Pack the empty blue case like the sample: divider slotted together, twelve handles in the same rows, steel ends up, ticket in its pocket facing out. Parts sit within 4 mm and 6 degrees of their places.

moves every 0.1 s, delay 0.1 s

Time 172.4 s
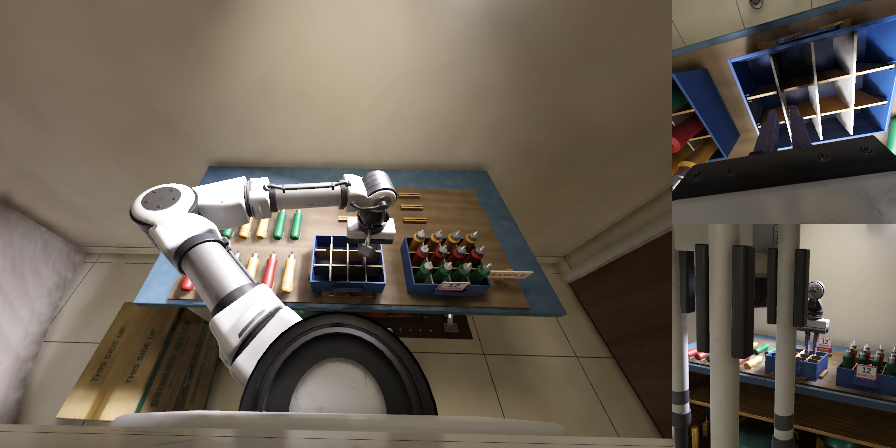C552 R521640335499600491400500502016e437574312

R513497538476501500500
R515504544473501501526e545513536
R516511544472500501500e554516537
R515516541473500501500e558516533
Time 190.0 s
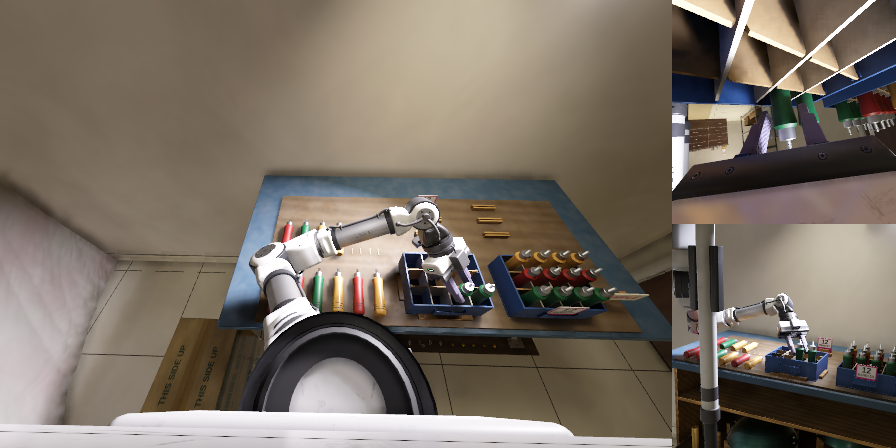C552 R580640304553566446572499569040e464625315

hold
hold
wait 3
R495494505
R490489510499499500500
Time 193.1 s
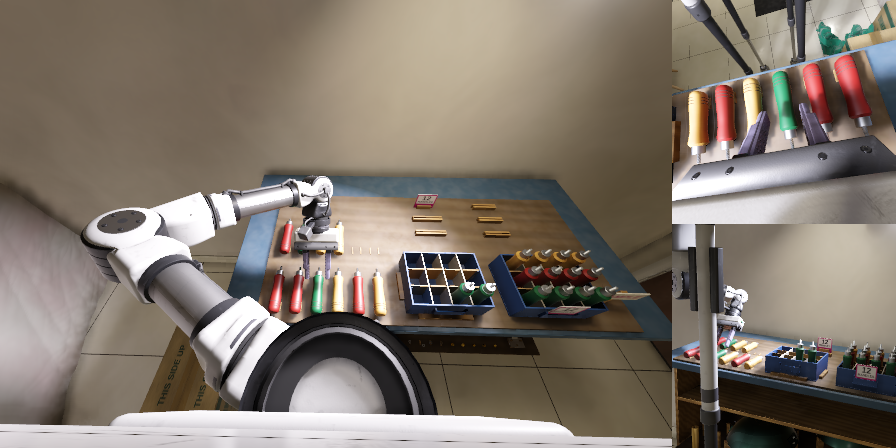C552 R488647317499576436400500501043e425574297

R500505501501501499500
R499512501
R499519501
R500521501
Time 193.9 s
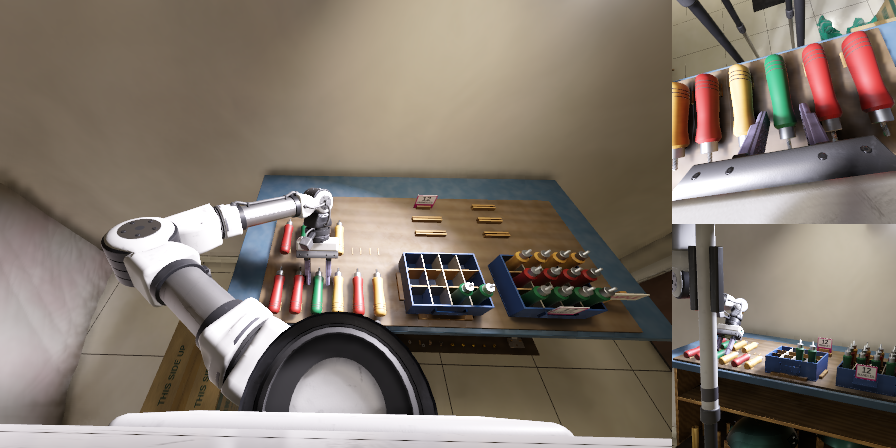C552 R487659318499577436400500502041e426582299

hold
hold
hold
R500498500500501500500
R500491500500502499500
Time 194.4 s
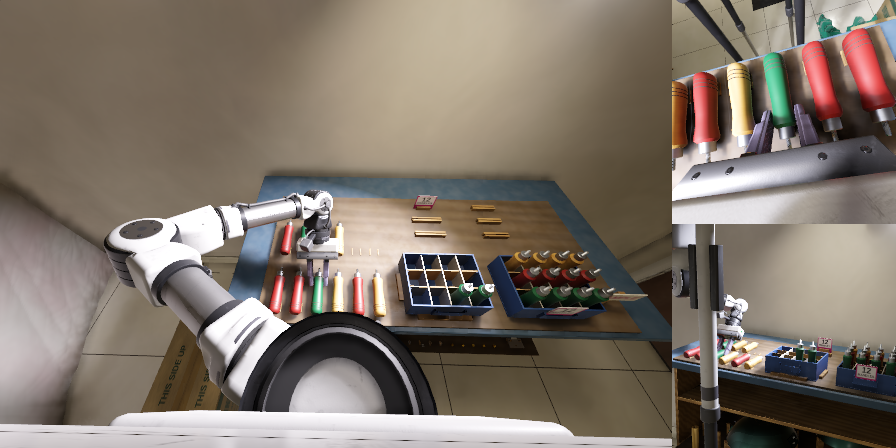C552 R488659318499577437400501502030e426582299

R503482500502504496500
R511473499505512488500
R521467497508521479500
R531466495509527474500
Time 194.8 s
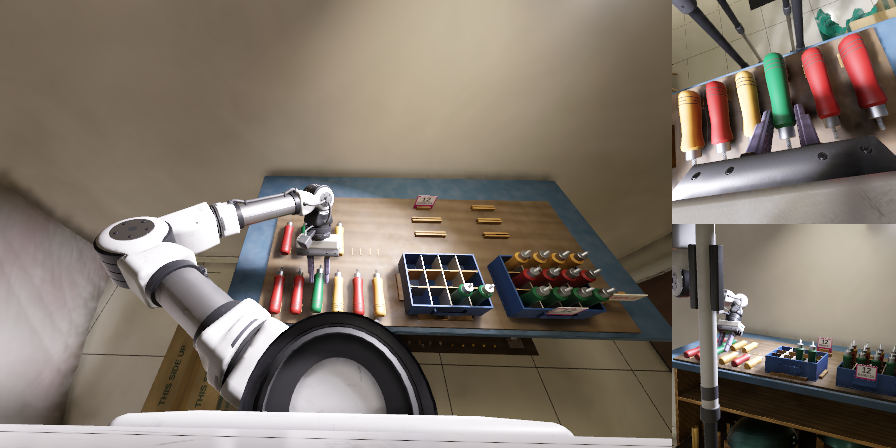C552 R491651318501581441402511515030e424579296

R539468494510528471500e499508497
R545470493511529470500e501511501
R547472492511529470500
R548475491511529471500
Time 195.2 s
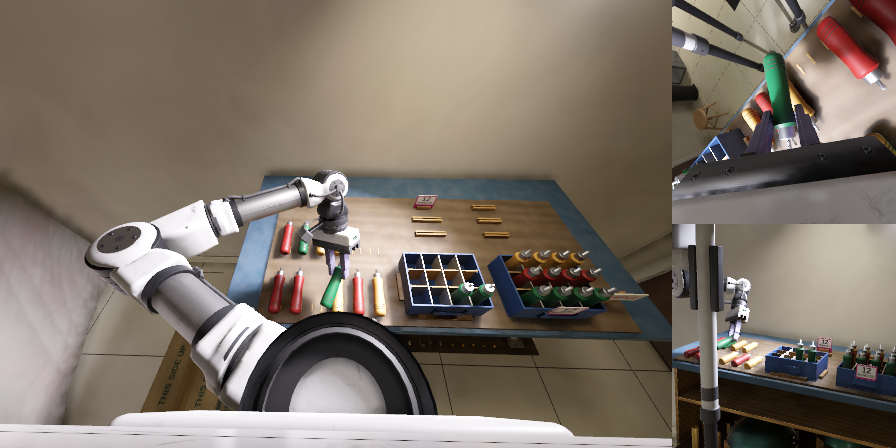C552 R507637315512587452428541555030e424583296

R550477491511529470500
R550478491511529470500e516529515
R550479491511529470500e519529517
R550482490511529471500e523530519
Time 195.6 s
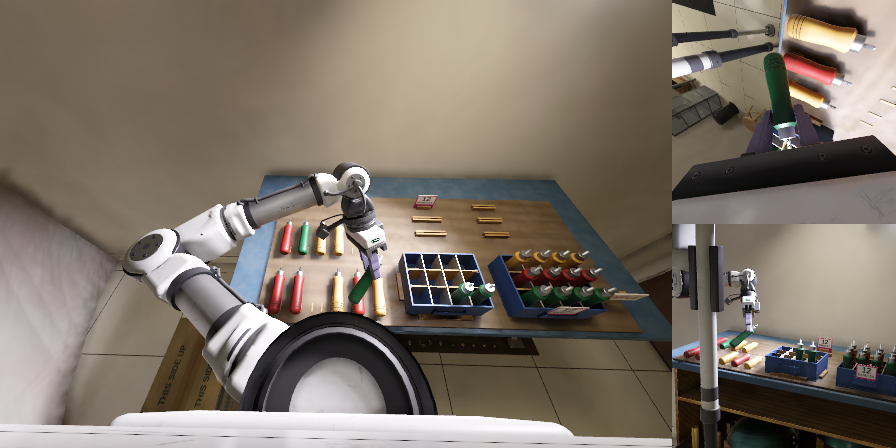C552 R528628312529585457478550584030e431594302

R550483490511529470500e526532519
R549485490511530470500e530533519
R549488490511529470500e534534518
R548493489511529471500e536534516
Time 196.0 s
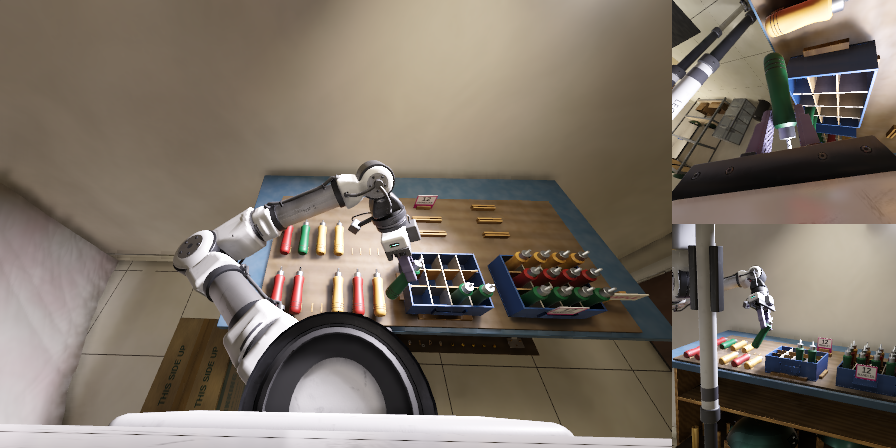C552 R548621308545577454534533588030e443608310

R545497489510527472500e536532513
R535502491508521478500
R524504494506514485500
R512503497503507492500
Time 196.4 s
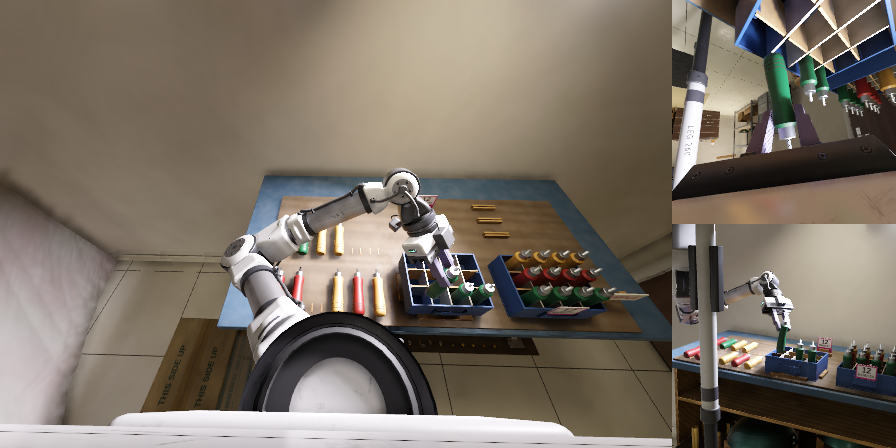C552 R565620304552566446569504572030e455619314

R504502499
R500501500500500500500
R500500500
R500501500
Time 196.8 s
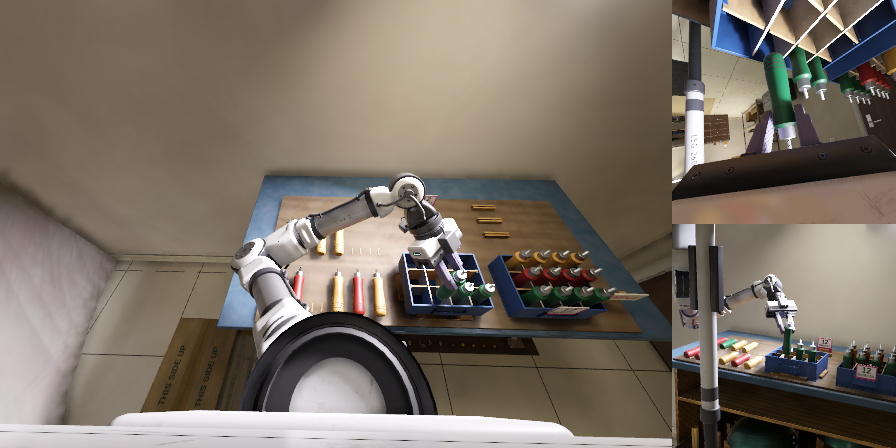C552 R567621303553565445572499569030e457620314

R500508502
R500516503
R500523503
R500528501
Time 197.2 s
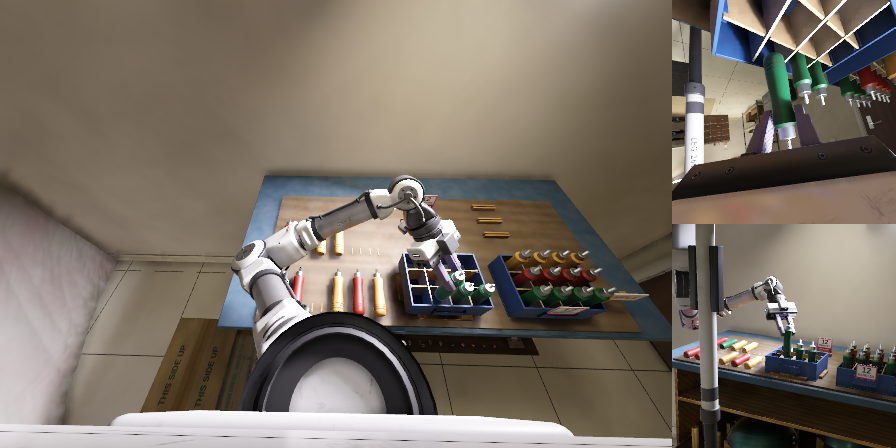C552 R567626304553565445572500569030e456623312

R500529500e496511489
R500526500
R500519501
R500512500500499500510
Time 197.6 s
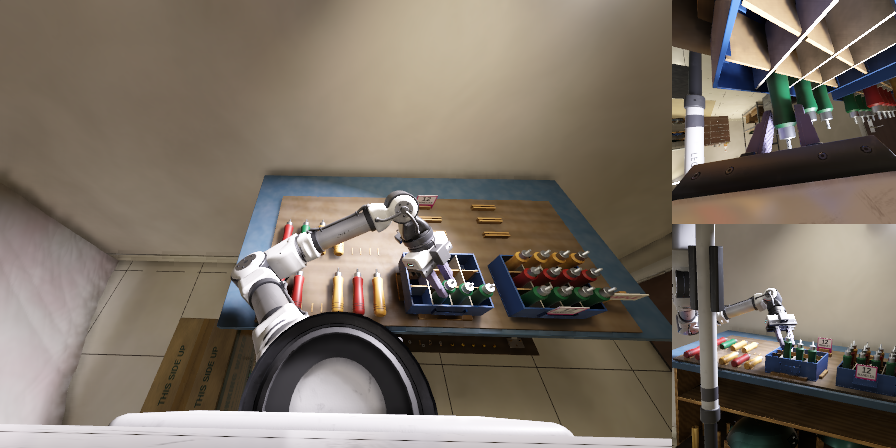C552 R567637304553565445572500569030e455627308

R500506500
hold
hold
hold
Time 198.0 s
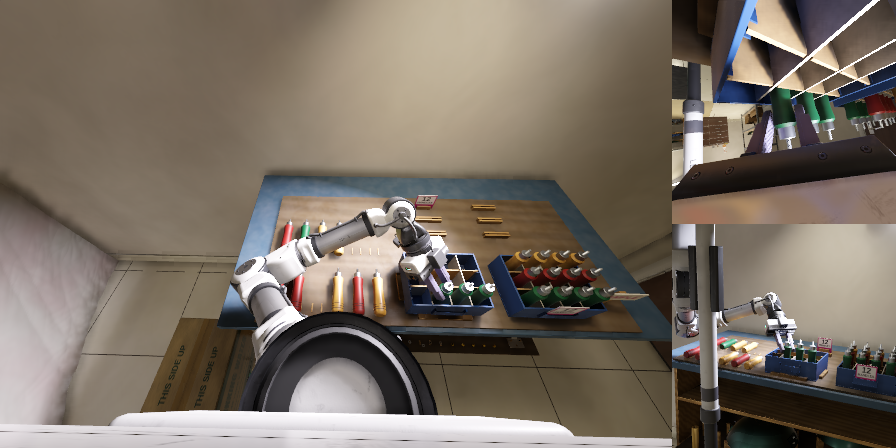C552 R567639304554565445572500570038e455628307

hold
hold
hold
hold
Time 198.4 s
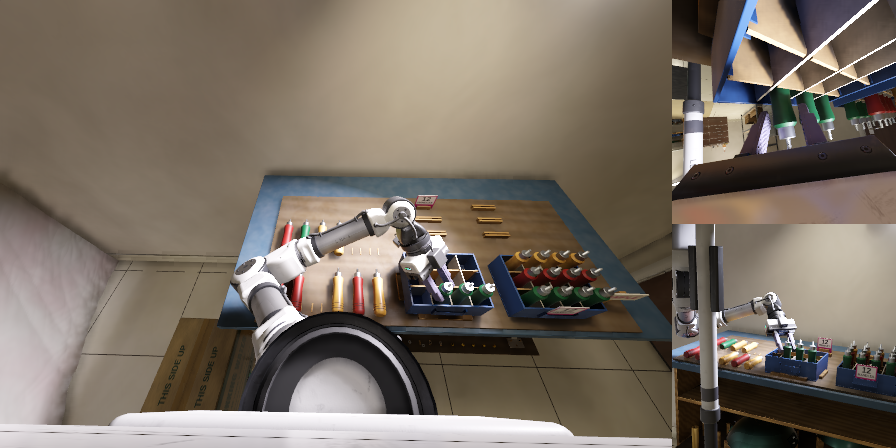C552 R567639304553565446572500570040e455628307

hold
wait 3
R495494505
R490489511500500501500
R482485517498496504500
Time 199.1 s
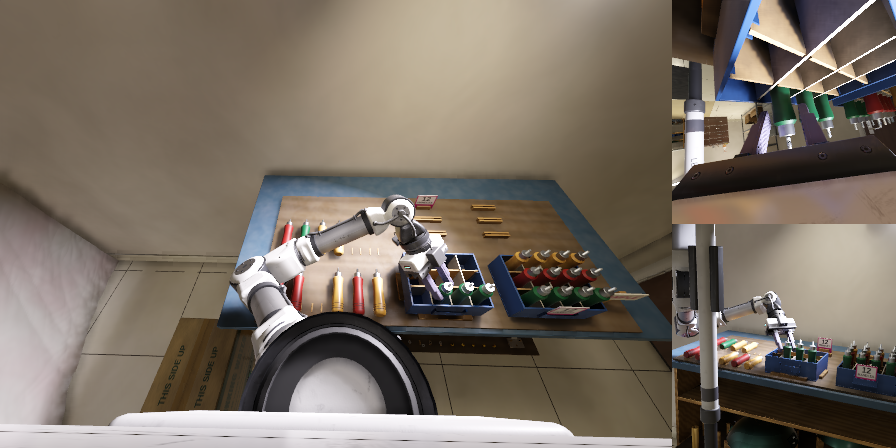C552 R565637307553565446572500570040e454627307

R475485522496491509500
R465490528493483518500e476472501
R459497531490476525500e472465500
R455502532489471529500e472463498
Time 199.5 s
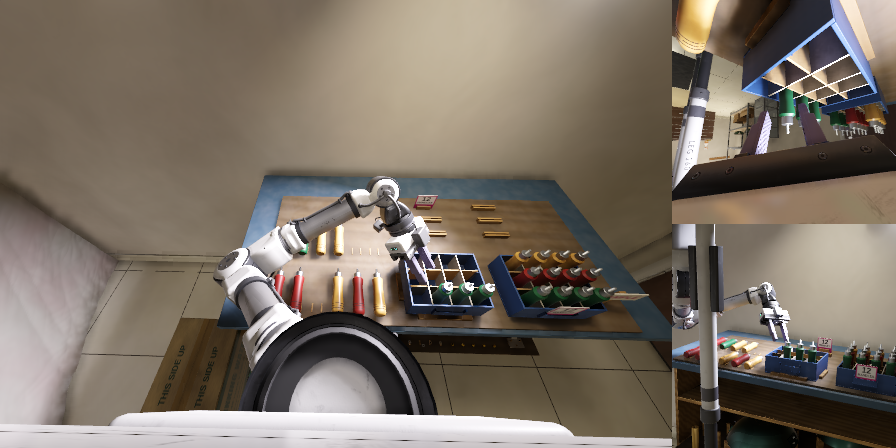C552 R552633317549572451552521583040e446616308

R454505532489471530500e476464498
R453507531489471530500e480464499
R452508531489471529500e483464499
R451508530489471529500e487466500
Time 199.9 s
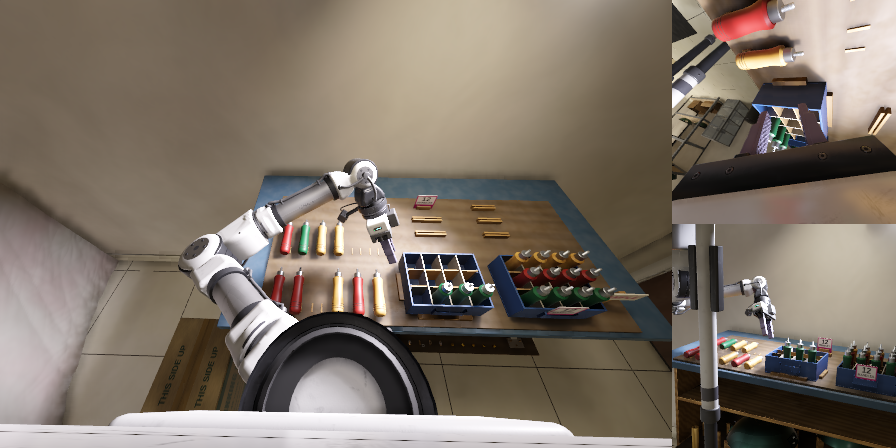C552 R532635330536582457499547588040e437602307

R451508530488471529503e492466503
R451510530488471530500e495466505
R451510530489471530500
R450510529489471530500
